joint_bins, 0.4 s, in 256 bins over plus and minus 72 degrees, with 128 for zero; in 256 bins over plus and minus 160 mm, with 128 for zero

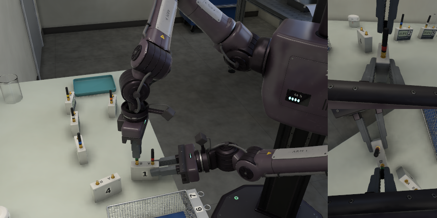R joints -23 136 12 107 -59 34 -159, 455 -377 100, 0 -1 -100, 93 36 0, 7. L joints 86 -10 -123 88 19 -38 -84, 431 -335 39, 49 -85 -21, -87 -50 0, 25. Torso joints 566. Camera 1002 8 692, -73 -40 -56, -49 87 1

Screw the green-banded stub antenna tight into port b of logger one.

123 119 140 125 114 122 212 1 128 128 128 128 128 128 128 1 128
